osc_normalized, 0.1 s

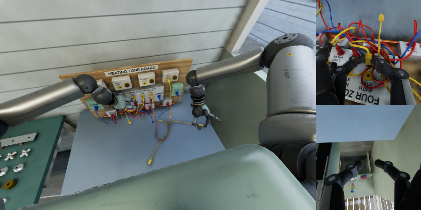R 328 -346 187, -57 -14 -81, 13 -99 8, 25, tips 0 -22 145, 23 102 129, 0 21 146, -23 103 129. L 563 89 216, 34 -22 -91, 12 97 -19, 6, tips 0 13 143, 23 -79 145, 0 -11 146, -23 -77 145. Base. Camera 127 -19 775, 58 -15 -80, -24 -97 0

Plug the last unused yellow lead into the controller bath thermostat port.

[0.000, 0.000, 0.000, 0.000, 0.000, 0.000, 0.60, 0.000, 0.000, 0.000, 0.000, 0.000, 0.000, 0.000, 0.000, 0.000, 0.000, 0.000, 0.000, -0.045, -0.002, -0.021, 0.002, 0.064, 0.000, 1.00, 0.000, 0.000, 0.000, 0.000, 0.000, 0.000, 0.000, 0.000, 0.000, 0.000, 0.000, 0.000, 0.000, 0.000, 0.000]
